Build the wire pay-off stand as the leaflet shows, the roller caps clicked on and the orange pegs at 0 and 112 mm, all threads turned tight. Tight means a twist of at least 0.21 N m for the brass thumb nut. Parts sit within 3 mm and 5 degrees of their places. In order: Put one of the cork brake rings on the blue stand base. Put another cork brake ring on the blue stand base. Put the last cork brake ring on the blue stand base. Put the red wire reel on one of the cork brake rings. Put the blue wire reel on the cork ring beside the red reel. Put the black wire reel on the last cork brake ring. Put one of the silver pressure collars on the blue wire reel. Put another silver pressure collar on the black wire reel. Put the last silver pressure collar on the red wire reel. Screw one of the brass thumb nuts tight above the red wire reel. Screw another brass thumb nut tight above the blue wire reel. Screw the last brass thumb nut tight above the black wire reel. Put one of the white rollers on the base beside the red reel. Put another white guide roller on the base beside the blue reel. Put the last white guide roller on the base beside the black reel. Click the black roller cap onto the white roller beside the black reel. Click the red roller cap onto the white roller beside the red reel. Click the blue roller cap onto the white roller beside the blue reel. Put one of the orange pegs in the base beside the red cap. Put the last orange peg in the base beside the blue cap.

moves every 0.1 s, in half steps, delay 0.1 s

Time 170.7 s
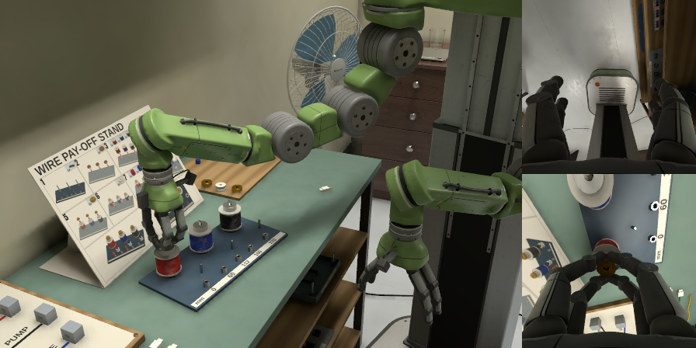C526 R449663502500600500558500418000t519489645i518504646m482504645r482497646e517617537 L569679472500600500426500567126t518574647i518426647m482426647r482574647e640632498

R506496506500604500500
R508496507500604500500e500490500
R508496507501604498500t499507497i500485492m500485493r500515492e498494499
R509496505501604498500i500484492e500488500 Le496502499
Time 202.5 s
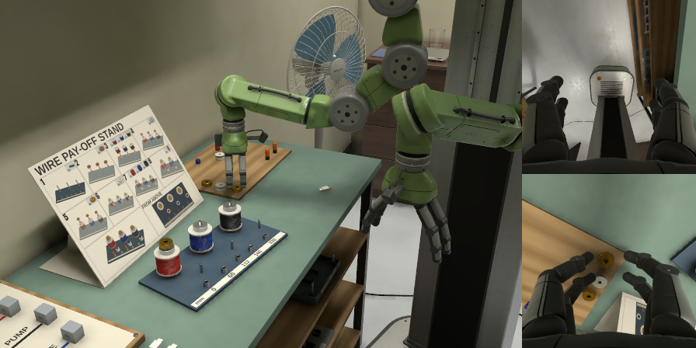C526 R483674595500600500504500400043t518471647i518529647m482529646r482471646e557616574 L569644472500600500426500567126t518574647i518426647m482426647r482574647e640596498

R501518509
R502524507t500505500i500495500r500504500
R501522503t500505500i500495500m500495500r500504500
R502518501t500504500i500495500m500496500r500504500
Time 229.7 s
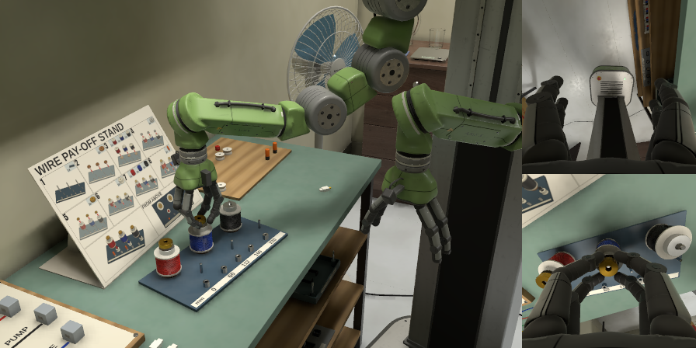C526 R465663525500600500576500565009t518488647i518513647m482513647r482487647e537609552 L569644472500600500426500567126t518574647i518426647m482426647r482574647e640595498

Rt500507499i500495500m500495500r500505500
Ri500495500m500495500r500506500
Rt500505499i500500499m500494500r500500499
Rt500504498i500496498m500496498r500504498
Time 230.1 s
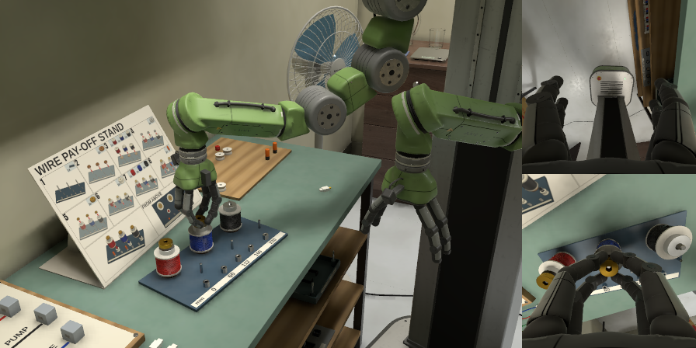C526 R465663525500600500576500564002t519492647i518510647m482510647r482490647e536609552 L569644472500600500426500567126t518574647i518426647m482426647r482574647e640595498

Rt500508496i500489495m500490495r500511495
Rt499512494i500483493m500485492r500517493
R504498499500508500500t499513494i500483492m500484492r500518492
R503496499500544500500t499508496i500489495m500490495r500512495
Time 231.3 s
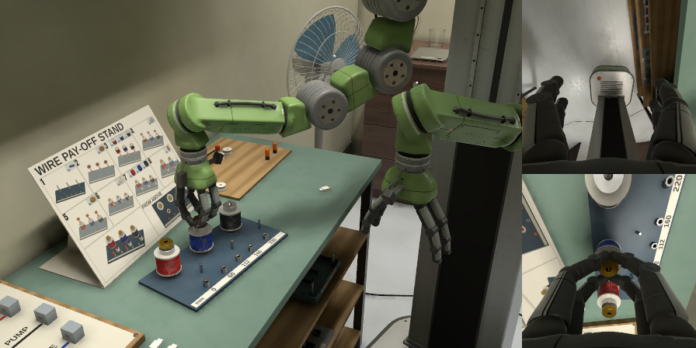C526 R465663525500600500576500436000t519494646i518507646m482506646r482493646e537606553 L569644472500600500426500567126t518574647i518426647m482426647r482574647e640595498

R504496501500606500500
R504496501500604500500
R504496501500606500500
R504496501500606500500
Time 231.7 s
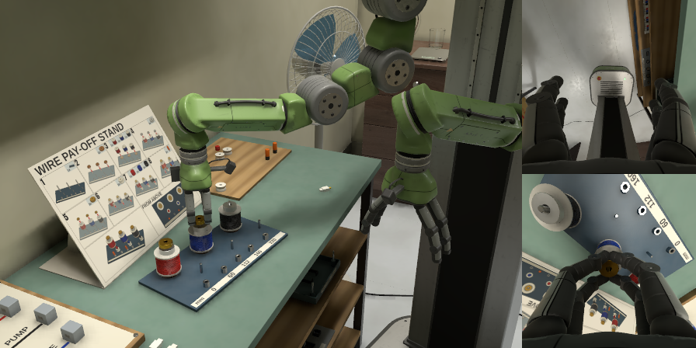C526 R465663525500600500508500400000t519495646i518507646m482506646r482493646e537603553 L569644472500600500426500567126t518574647i518426647m482426647r482574647e640595498

R504496501500606500500
R504496499500604500500e498494499 Le498498499
R504496499500604500500
R504496499500606500500
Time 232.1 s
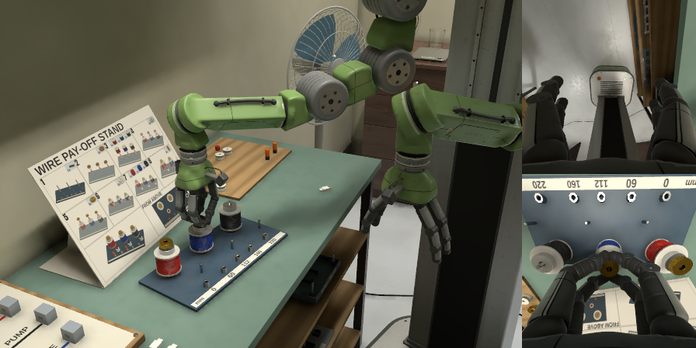C526 R465663525500600500435500424000t519495646i518507646m482506646r482493646e537600553 L569644472500600500426500567126t518574647i518426647m482426647r482574647e640595498

R504496501500606500500
R504496501500606500500
R504496499502606501500
R504496499502606501500
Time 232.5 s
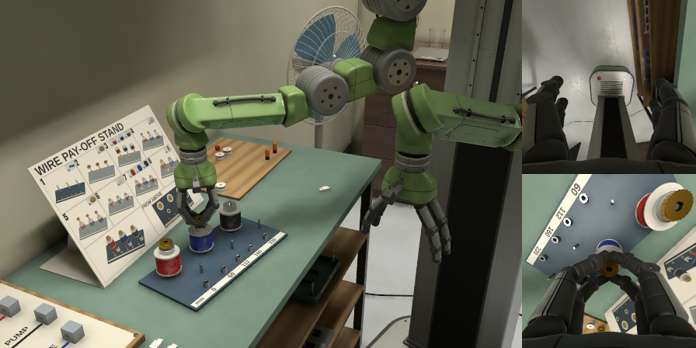C526 R465663525500600500400500503000t520495646i518507646m482507646r482494646e537596552 L569644472500600500426500567126t518574647i518426647m482426647r482574647e640595498

R504496499499604502500
R504496501499604502500
R504496501500606500500e496488499
R504496499500606500500
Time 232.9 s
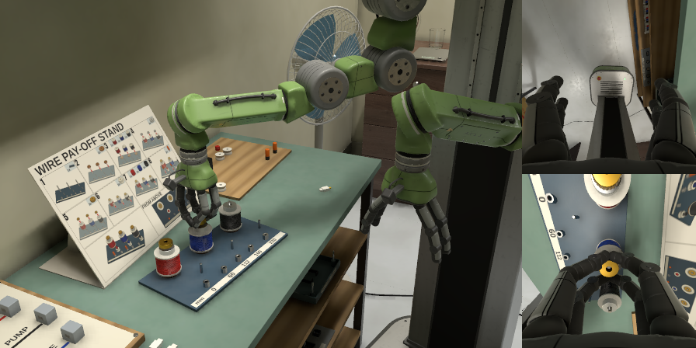C526 R465663525500600500424500566000t520495646i518507646m482506646r482494646e537594553 L569644472500600500426500567126t518574647i518426647m482426647r482574647e640595498

R504496499500606500500
R504496499500604500500
R504496501500598500500
R504496499500562500500
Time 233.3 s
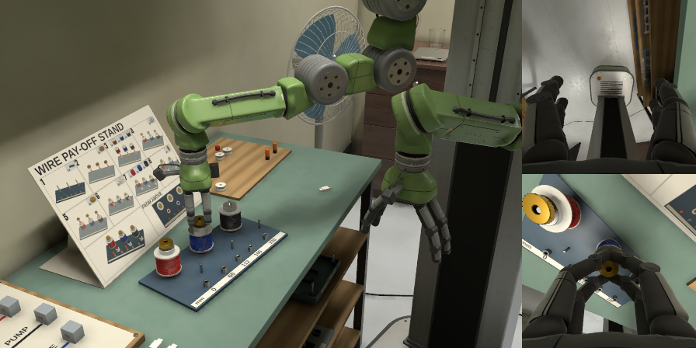C526 R465663525500600500493500600000t520495646i518507646m482506646r482494646e537591552 L569644472500600500426500567126t518574647i518426647m482426647r482574647e640595498

Rt499511495i500484493m500485493
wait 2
Rt499509495i500486493m500487494r500513494
Rt499501498i500495497m500496497r500504497
Rt499492500i500505500m500506500r500494500
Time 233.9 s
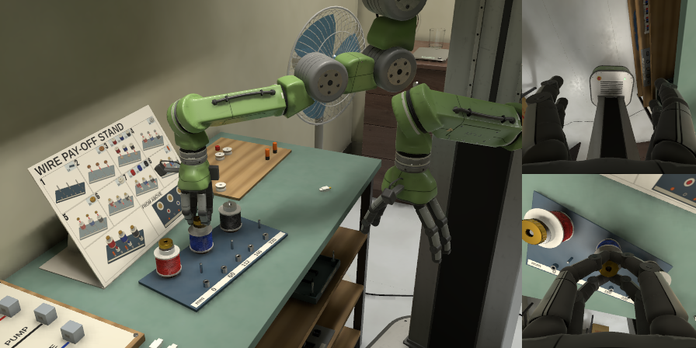C526 R465663525500600500511500599000t520495646i518507646m482506646r482493646e537589552 L569644472500600500426500567126t518574647i518426647m482426647r482574647e640595498

R503496499500490500500t499489501i500509501m500509501r500491501
R503496499500454500500t498489501i500510501m500510501r500491501
R504498499500418500500i500509500m500508501r500492501e500518500 Le498498499
R504498501500400500500t500499500i500503500m500503500r500497500e500514500 Le496506499
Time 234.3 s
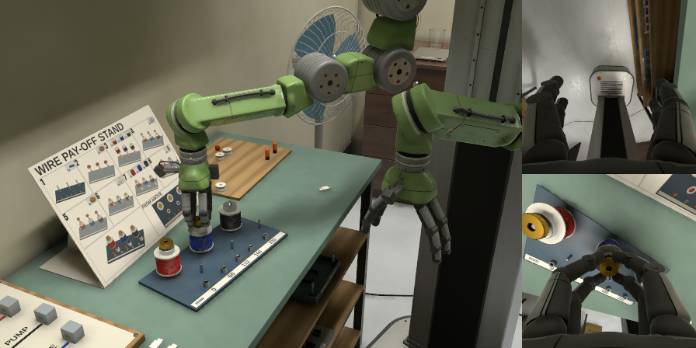C526 R465663525500600500497500600013t519485647i518514647m482514646r482486646e536590552 L569644472500600500426500567126t518574647i518426647m482426647r482574647e640595498

R502498501500396500500t500501500r500501500
R500498500500394500500i500498500m500499500r500501500
R502498501500394500500m500499500r500501500
R502498501500396500500i500499500
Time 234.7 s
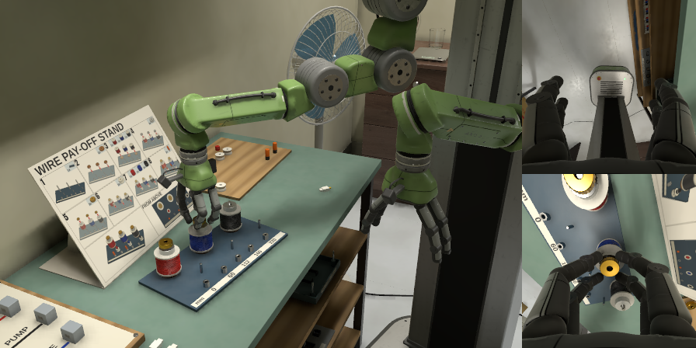C526 R465663525500600501428500570017t518484647i518517647m482517646r482484647e537593552 L569644472500600500426500567126t518574647i518426647m482426647r482574647e640596498

R504498501500396500500
R502498501500394500500
R502500501498394499500
R502498501498394499500
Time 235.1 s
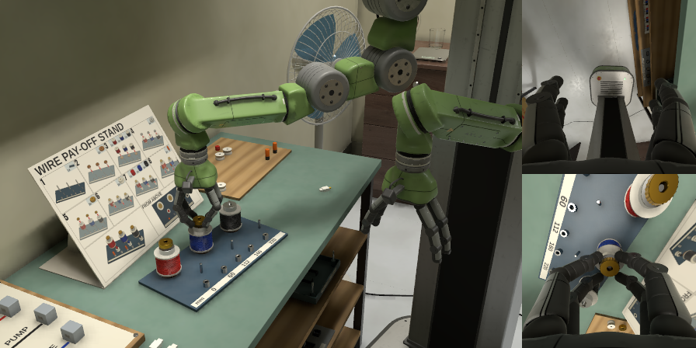C526 R465663525500600501401500489016t518484647i518516647m482516646r482484647e537596552 L569644472500600500426500567126t518574647i518426647m482426647r482574647e640596498

R504498501500394500500
R504498501500396500500
R503498499500396500500
R503498499500394500500
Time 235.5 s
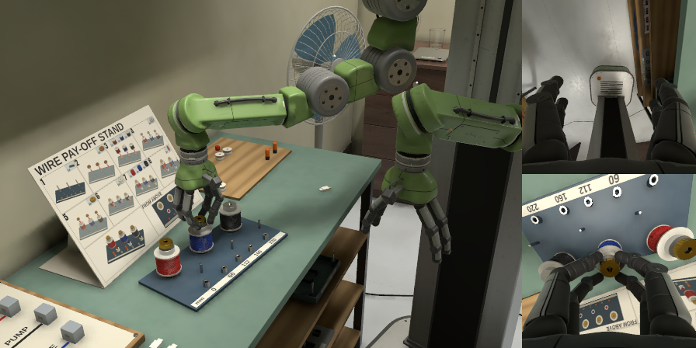C526 R465663525500600500438500422016t518484647i518516647m482516646r482484647e537599553 L569644472500600500426500567126t518574647i518426647m482426647r482574647e640596498

R502498501500394500500
R502498501500396500500
R502498501500394500500
R502498501500394500500
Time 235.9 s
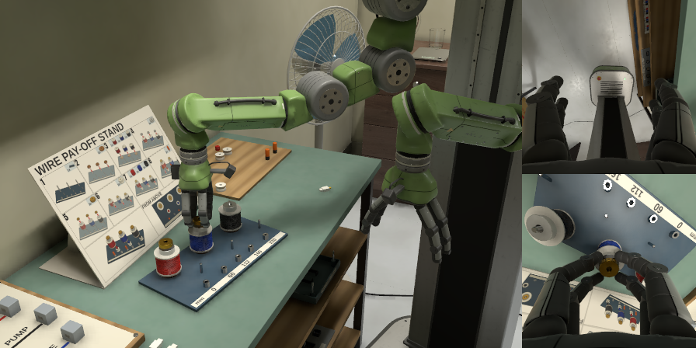C526 R465663525500600500512500401016t518484647i518516647m482516646r482484647e537601553 L569644472500600500426500567126t518574647i518426647m482426647r482574647e640596498

R502498501500394500500
R502498501499396502500
R504498499500396500500
R504498499500396500500
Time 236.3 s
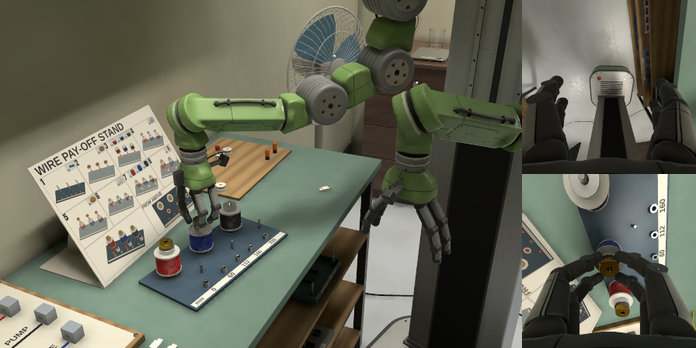C526 R465663525500600500573500431016t518484647i518516647m482516646r482484647e537603553 L569644472500600500426500567126t518574647i518426647m482426647r482574647e640596498

R502498501500396500500
R502498501500394500500
R502498501500394500500
R502498501500394500500
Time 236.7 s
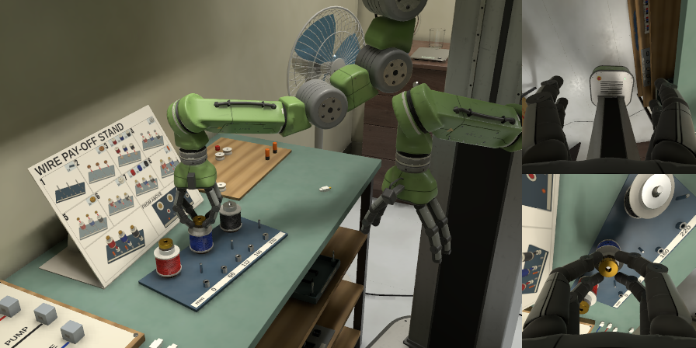C526 R465663525501600500600499503016t518484647i518516647m482516646r482484647e537605552 L569644472500600500426500567126t518574647i518426647m482426647r482574647e640596498

R502498501500402500500
R503496499499440502500
R504498499499478502500
R504498501
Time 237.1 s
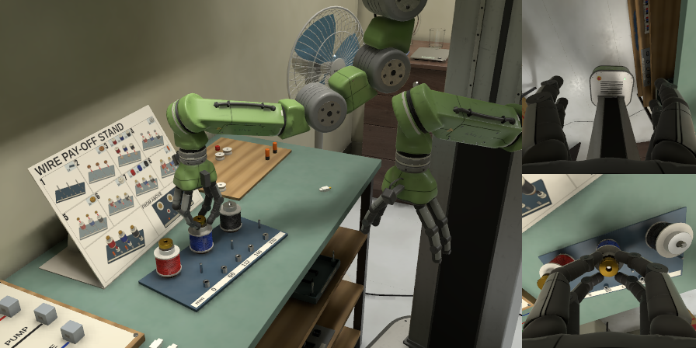C526 R465663525500600500578500563016t518484647i518516647m482516646r482484647e537607552 L569644472500600500426500567126t518574647i518426647m482426647r482574647e640596498

hold
hold
hold
Rt500505500i500495500m500496500r500505500
hold
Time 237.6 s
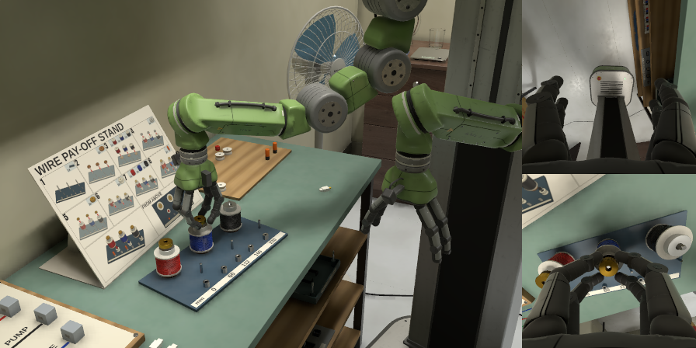C526 R465663525500600500576500564016t518484647i518516647m482516646r482484647e537607552 L569644472500600500426500567126t518574647i518426647m482426647r482574647e640596498

Rt500506500i500495500m500495500r500505500
Rt500501500i500495500m500495500r500505500
Ri500495500m500495500r500505500
Ri500500499m500495500r500501499
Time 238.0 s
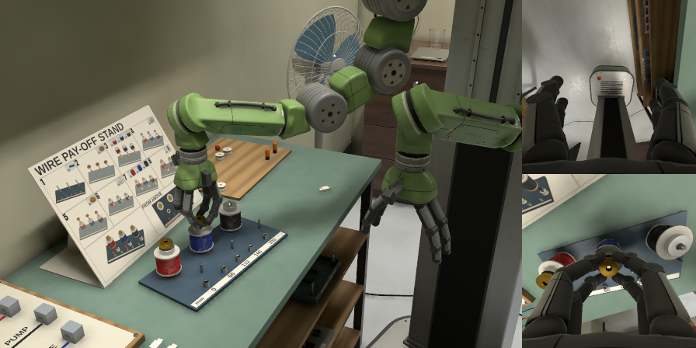C526 R465663525500600500577500564007t518488647i518511647m482511647r482489647e537607552 L569644472500600500426500567126t518574647i518426647m482426647r482574647e640596498

Rt500505498i500495498m500497498r500505498
Rt500510496i500489495m500492496r500511495
Rt500514494i500483492m500487493r500517492
Ri500483492m500486493
R502496501500524500500r500515493
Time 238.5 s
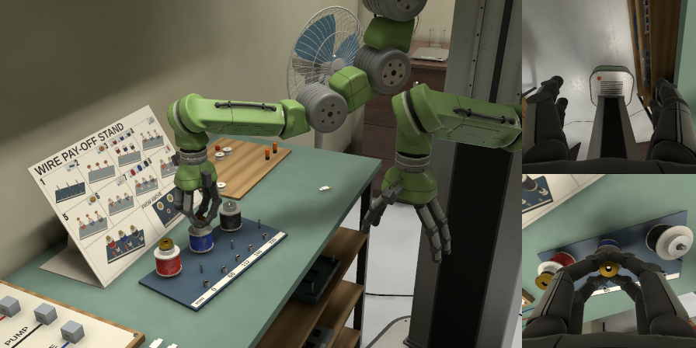C526 R465663525500600500577500564000t519494645i518507645m482507645r482493645e537608552 L569644472500600500426500567126t518574647i518426647m482426647r482574647e640596498

R502496501500566500500
R502496501500594500500r500513494
R504496501500604500500
R504496501500606500500
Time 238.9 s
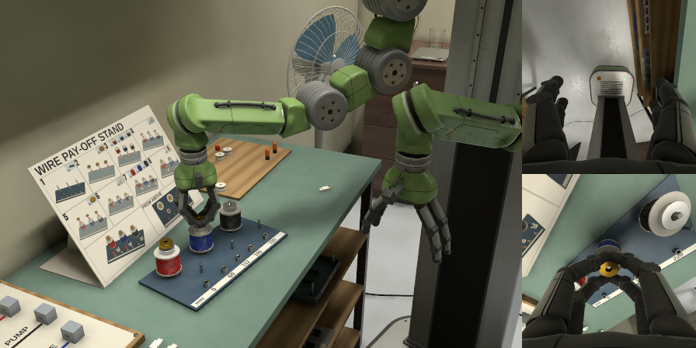C526 R465663525500600500598500519000t519494645i518507645m482505644r482495645e537606552 L569644472500600500426500567126t518574647i518426647m482426647r482574647e640596498

R502496501500606500500
R502496501500606500500
R504496501500606500500
R504496501500606500500
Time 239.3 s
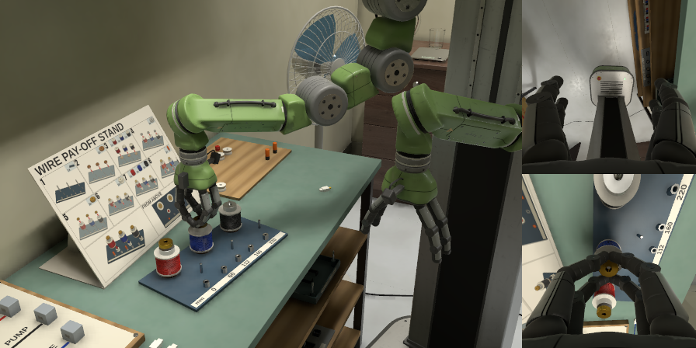C526 R465663525500600500582500443000t519494645i518507645m482505644r482495645e537603553 L569644472500600500426500567126t518574647i518426647m482426647r482574647e640596498

R504496501500606500500
R504496501500606500500
R504496501500606500500
R504496501500606500500
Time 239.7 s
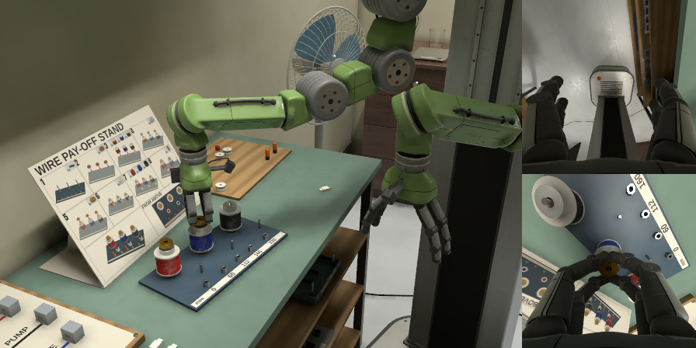C526 R465663525500600500507500400000t519494645i518507645m482505644r482496645e537599553 L569644472500600500426500567126t518574647i518426647m482426647r482574647e640596498

R504496501500606500500
R504496501500606500500e501492498
R504496501500606500500
R504496499502606501500
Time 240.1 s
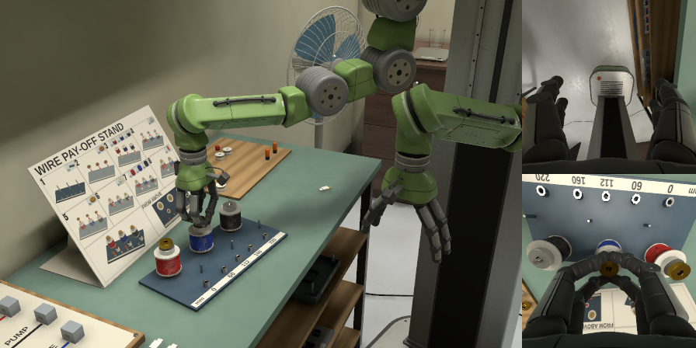C526 R465663525500600500442500419000t519494645i518507645m482505644r482496645e537597553 L569644472500600500426500567126t518574647i518426647m482426647r482574647e640596498

R504496499502606501500
R504496499499606502500
R504496499499606502500
R504496499500606500500
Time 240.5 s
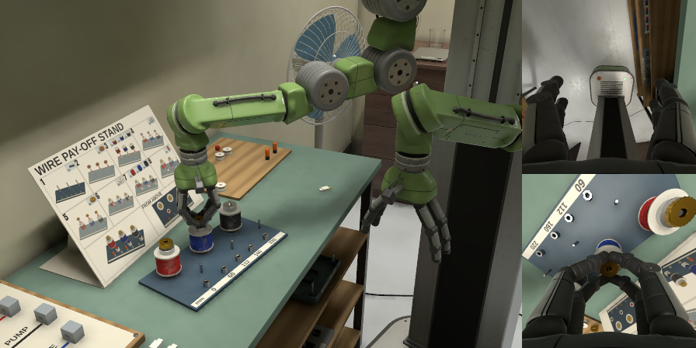C526 R465663525500600500401500485000t519494645i518507645m482505644r482496645e537594552 L569644472500600500426500567126t518574647i518426647m482426647r482574647e640596498

R504496499500606500500
R504496499500604500500e498490499
R504496499500604500500e500502500
R504496499500606500500
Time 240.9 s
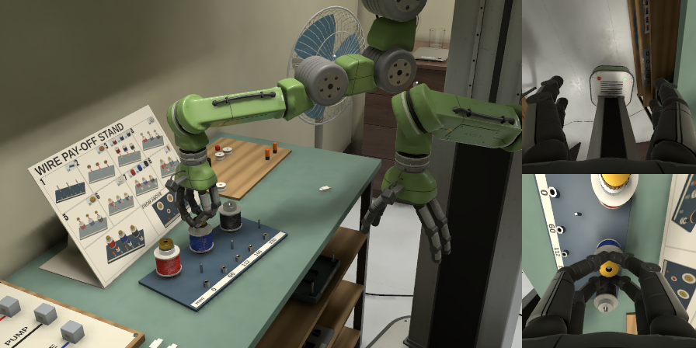C526 R465663525500600500426500567000t519494645i518507645m482505644r482496645e537592552 L569644472500600500426500567126t518574647i518426647m482426647r482574647e640596498

R504496499500606500500e498500499 Le498498499
R504496499500606500500e498504499
R504496499500606500500
R504496499500584500500
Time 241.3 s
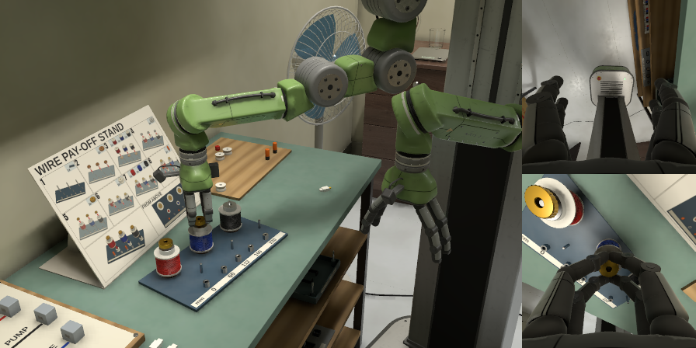C526 R465663525501600500496500600000t519494645i518507645m482505644r482496645e537591552 L569644472500600500426500567126t518574647i518426647m482426647r482574647e640596498

R504496499502540501500
hold
R503496499500500500500
hold
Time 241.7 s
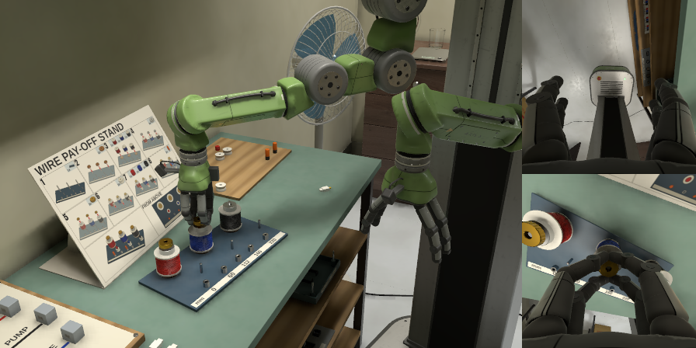C526 R465664525500600500514499599000t519494645i518507645m482505644r482496645e537591552 L569644472500600500426500567126t518574647i518426647m482426647r482574647e640596498

hold
Rt499507497i500488494m500491496r500509495
Rt499500499i500496498m500499499r500501498
R504496499500498500500t499493501i500506501m500508502r500492501
R504496499500490500500t499490501i500509501m500511502r500489502
R503496499500456500500t499490502i500509501m500511502r500488502
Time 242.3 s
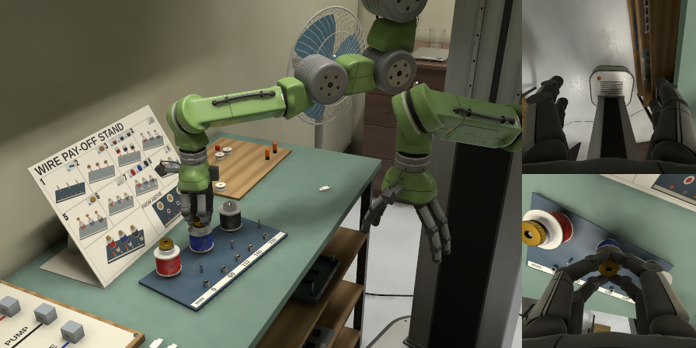C526 R465663525500600500511500599007t519488646i518511646m482510645r482490645e537591552 L569644472500600500426500567126t518574647i518426647m482426647r482574647e640596498

R504498501500416500500i500508501m500510502r500490502
R504498501500396500500t500499501i500504501m500504501r500496501
R502498501500394500500t500501500i500501500m500500501r500501500e502522501 Le498498499
R502500501500392500500i500498500m500498500r500502500
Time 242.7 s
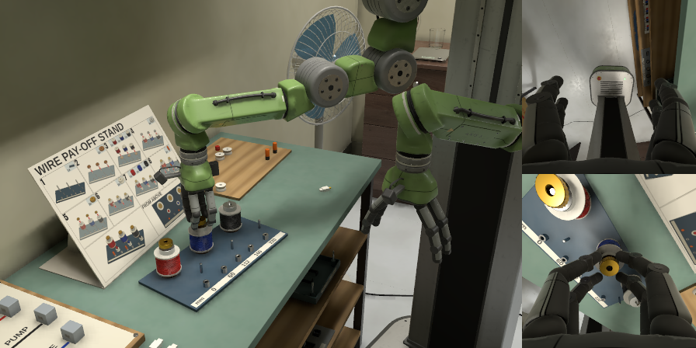C526 R465663525500600501444500583019t518483647i518518647m482518647r482482647e537594552 L569644472500600500426500567126t518574647i518426647m482426647r482574647e640596498

R502500501500392500500
R502498501500392500500
R502496501498392499500
R504498501498392499500
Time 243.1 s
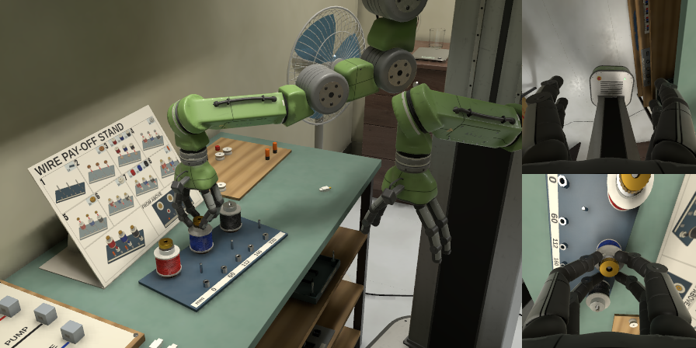C526 R465663525500600501403500526016t518484647i518516647m482516647r482484647e537596552 L569644472500600500426500567126t518574647i518426647m482426647r482574647e640596498

R502498501500394500500
R502498501500392500500
R503498499500392500500
R504500501500392500500
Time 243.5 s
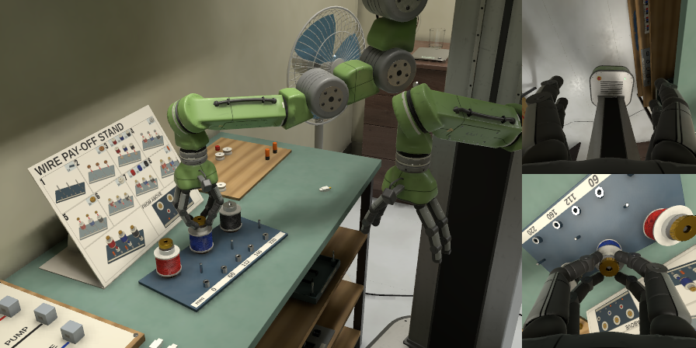C526 R465663525500600500414500448016t518484647i518516647m482516647r482484647e537599553 L569644472500600500426500567126t518574647i518426647m482426647r482574647e640596498

R504498501500392500500
R502496501500392500500
R502498501500392500500e498520499 Le498498499
R503498499500394500500
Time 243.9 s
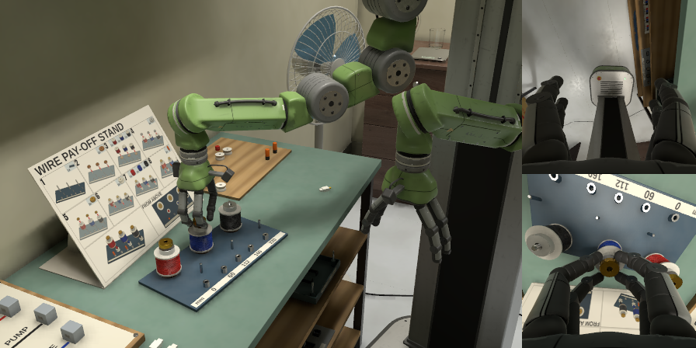C526 R465663525500600500478500402016t518484647i518516647m482516647r482484647e537601553 L569644472500600500426500567126t518574647i518426647m482426647r482574647e640596498

R502498501500394500500
R502498501500392500500
R502498501500392500500
R502498501500392500500
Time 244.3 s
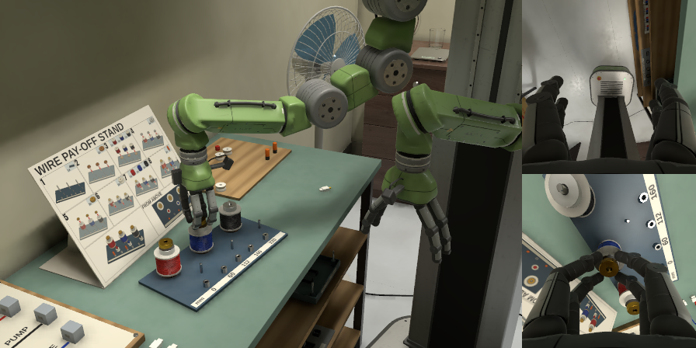C526 R465663525500600500555500417016t518484647i518516647m482516647r482484647e537605553 L569644472500600500426500567126t518574647i518426647m482426647r482574647e640595498

R503498499500400500500
R504498499499438502500
R504498501499476502500
R502498501500496500500
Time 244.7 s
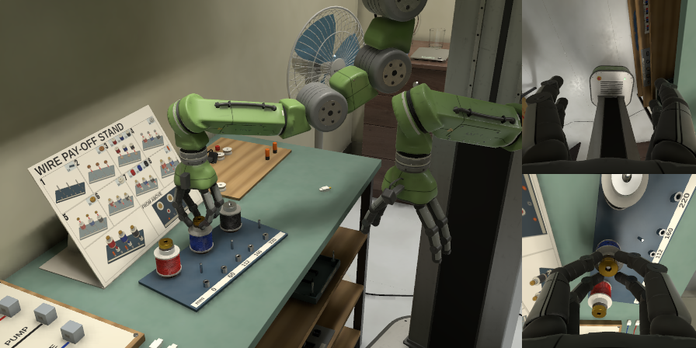C526 R465663525500600500592500461016t518484647i518516647m482516647r482484647e537607552 L569644472500600500426500567126t518574647i518426647m482426647r482574647e640595498

hold
hold
Rt500503500i500497500m500496500r500503500
Rt500505500i500495500m500494500r500506500
Rt500505500i500495500m500494500
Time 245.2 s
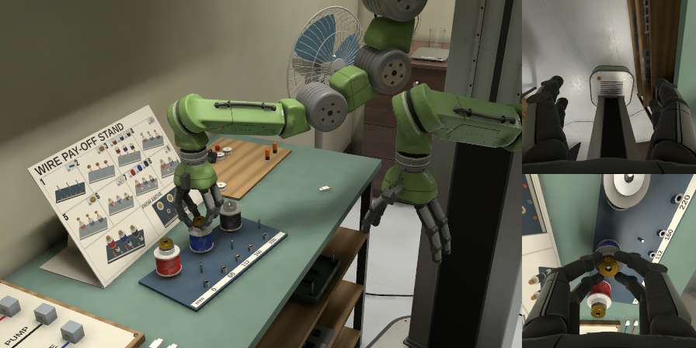C526 R465663525500600500592500461013t518485647i518515647m482515647r482485647e537607552 L569644472500600500426500567126t518574647i518426647m482426647r482574647e640595498

Rt500505500i500494500m500494500r500506500
Rt500505500i500494500m500494500r500506500
Rt500500499i500494500m500498500r500506500
Rt500503499i500496498m500496498r500504498
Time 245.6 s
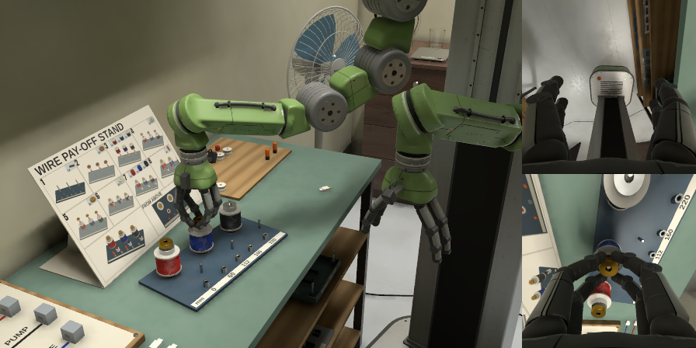C526 R465663525500600500592500461004t518490647i518510647m482510648r482490648e537607552 L569644472500600500426500567126t518574647i518426647m482426647r482574647e640595498

Rt500507497i500491495m500489495r500510495
Rt500512495i500485492m500484492r500516491
Rt500512495i500484492m500483492r500518491
R504496501500508500500
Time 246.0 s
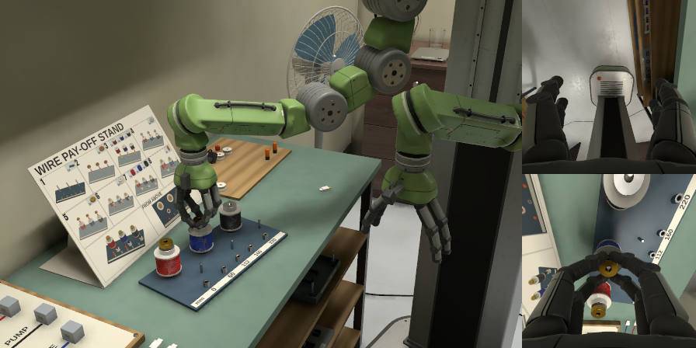C526 R465663525500600500592500461000t519492646i518507646m482507646r482492646e537607552 L569644472500600500426500567126t518574647i518426647m482426647r482574647e640595498

R504496501500544500500i500485492m500484492
R502496501500584500500
R504496501500604500500t499509496i500485493
R504496501499608502500
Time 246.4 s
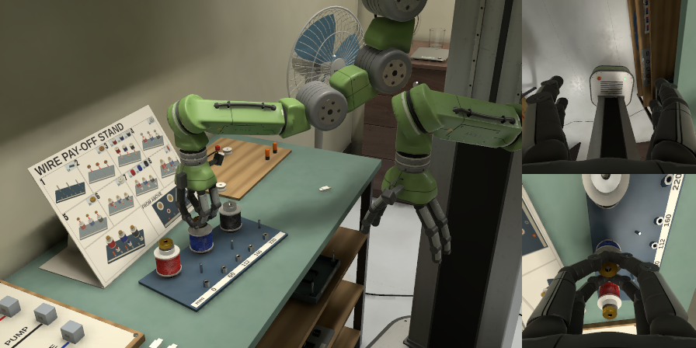C526 R465664525501600500568499427000t520496645i518504645m482506646r482494646e537605553 L569644472500600500426500567126t518574647i518426647m482426647r482574647e640595498

R503496503500610500500
R503496503500610500500
R504496501500608500500e498492499
R504496501500608500500
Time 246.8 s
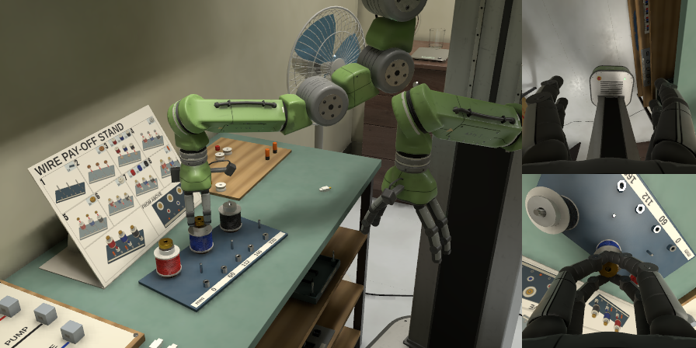C526 R465664525500600499493499400000t520497645i518504645m482506646r482494646e538603553 L569644472500600500426500567126t518574647i518426647m482426647r482574647e640595498

R504496501500608500500
R506496502501608498500
R506496502501608498500
R506496502500608500500
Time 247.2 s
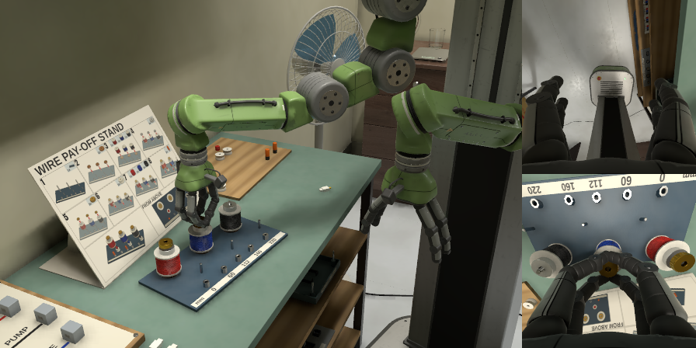C526 R465664525500600500430500429000t520497645i518504645m482506646r482494646e537601553 L569644472500600500426500567126t518574647i518426647m482426647r482574647e640596498

R506496502500608500500
R506496502500608500500e498490499
R506496500500608500500
R506496500500608500500
